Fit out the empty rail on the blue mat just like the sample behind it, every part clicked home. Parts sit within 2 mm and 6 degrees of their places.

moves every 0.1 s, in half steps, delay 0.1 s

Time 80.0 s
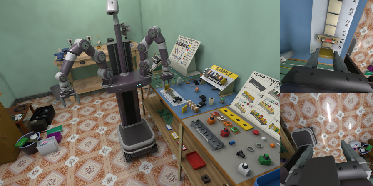C530 R352662505500600501405500468094e388560545 L545682579501600500405501470045e524559590

L500512500
L500512500
L499514502
L499516502
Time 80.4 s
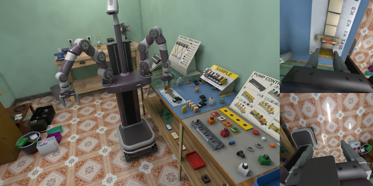C530 R352662505500600501405500468094e388560545 L545684579501600500405501470045e526561589

hold
L499518502
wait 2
L499510502
L499504502
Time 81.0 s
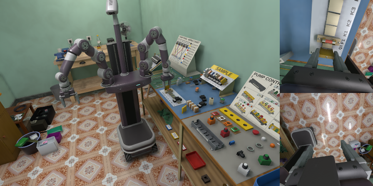C530 R351662505500600501405500468094e388560545 L545684579501600500405501470045e526561589

L499500502
L499496502
hold
hold
L499496502500500500511
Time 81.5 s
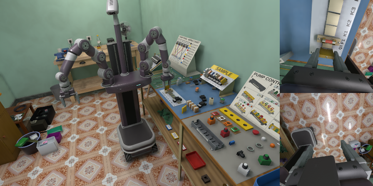C530 R352662505500600501405500468094e388560545 L545684579501600500405501470045e525561589

hold
hold
hold
L500498500
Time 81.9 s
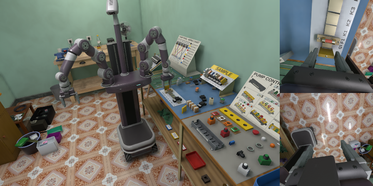C530 R352662505500600501405500468094e388560545 L545683580501600500405501470056e525560589

L502482501
L503464499
L504446497500504500500
L510438494500508500500
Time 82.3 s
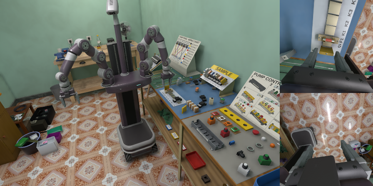C530 R352662505500600501405500468094e388560545 L545678579501600500405501470056e521558591

L531440480500522500500
L554450465500538500530
L572462452502554501500
L586472443500562500500
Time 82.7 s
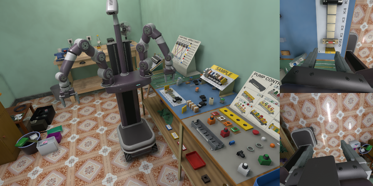C530 R352662505500600501405500468094e388560545 L553666574502600500400502491071e514554594

L590482439500566500500
L591490437499568497500
L592496440499568497500
L592502440499568497500
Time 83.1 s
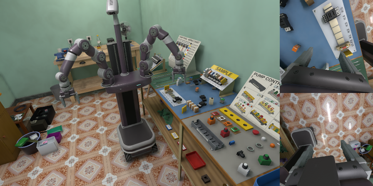C530 R352662505500600501405500468094e388560545 L574662559502600500411502545086e529559585

L591508437499568497500
L590512439499568497500
L590518439499566497500
L589526440500566496500
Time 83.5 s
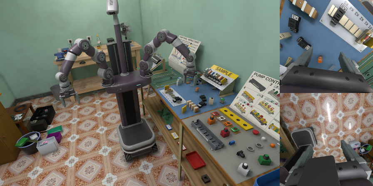C530 R352662505500600501405500468094e388560545 L591664548502600499438502579086e540565578

L586536443500564496500
L579544447498560495500
L565550457497548496500
L545552469499534497500
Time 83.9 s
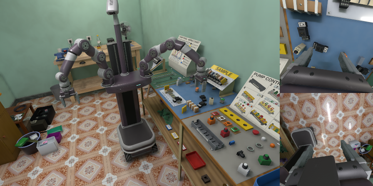C530 R352662505500600501405500468094e388560545 L609671535503600499479502598086e553580569

L526542484499520497500
L511532492
L504518497499502497500
L500510500
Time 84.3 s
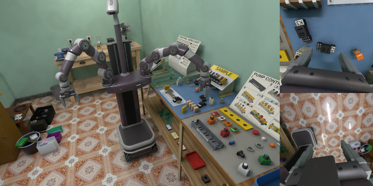C530 R352662505500600501405500468094e388560545 L614680532504600498491502600086e560591565

hold
hold
hold
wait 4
L499512502501502503500
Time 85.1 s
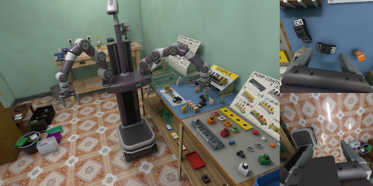C530 R352662505500600501405500468094e388560545 L614681532504600498492502600086e560591565

L498526499500502504500
L498534499500502504500
L497534501500500504500
L497526501
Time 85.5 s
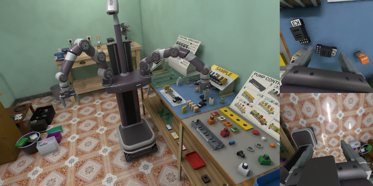C530 R352662505500600501405500468094e388560545 L614685531502600499493501600086e561595564

L499516502500500500500
L499510502
hold
L500500500
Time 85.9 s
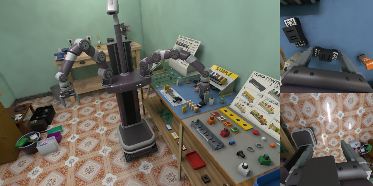C530 R352662505500600501405500468094e388560545 L613690532501600499493501600086e563598563

L499500502500500500460
L499500502500500500460
L499498502500500500460
L497498501500500500490
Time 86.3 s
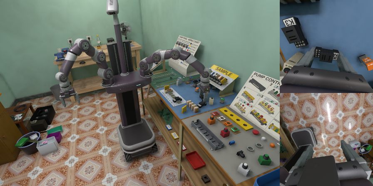C530 R352662505500600501405500468094e388560545 L613691532501600499493501600071e563598563

L497498501500500500490
L499498502500500500490
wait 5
L497482501500498500500
L492464503500494500500
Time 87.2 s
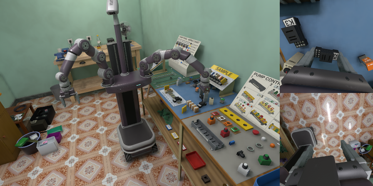C530 R352662505500600501405500468094e388560545 L613691532501600499493501600071e563598563

L477446510500480500500
L457436518500466500500
L437438526500448500500
L421448531501434503500
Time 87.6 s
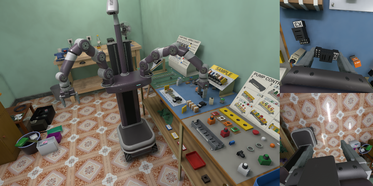C530 R352662505500600501405500468094e388560545 L609681533501600499479502598071e558588565

L412462535501428503500
L411472537501426503500
L410480539501424503500
L408486538501424503500
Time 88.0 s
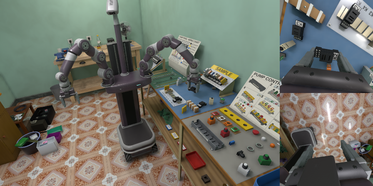C530 R352662505500600501405500468094e388560545 L591672540502600499433502575071e545573571

L408494538502424501500
L409502536500424500500
L409512536499424502500
L413520538499426502500
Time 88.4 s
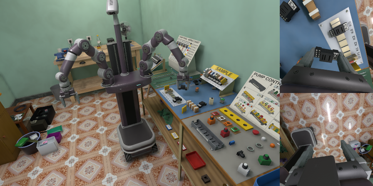C530 R352662505500600501405500468094e388560545 L572671548502600499404502527071e533564577

L422530534501434503500
L436540528501446503500
L459542517500464500500
L477538510500482500500
